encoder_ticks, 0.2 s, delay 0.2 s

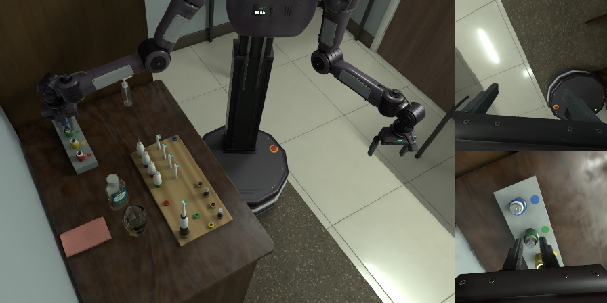R joints 18 27 64 53 39 -82 59, 252 -707 80, 0 0 -100, -25 97 0, 28. L joints 0 0 37 96 1 -97 -38, 375 456 106, 0 0 -100, 0 -100 0, 110. Torso joints 842. Base. Camera 1217 -239 1256, -59 8 -80, 4 100 7
2249,2353,2781,2650,2497,1111,2723,28,2051,2051,2472,3144,2059,947,1614,110,842,0,0,2048

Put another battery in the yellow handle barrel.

2238,2352,2766,2677,2511,1082,2717,28,2051,2051,2472,3144,2059,947,1613,110,842,0,0,2048
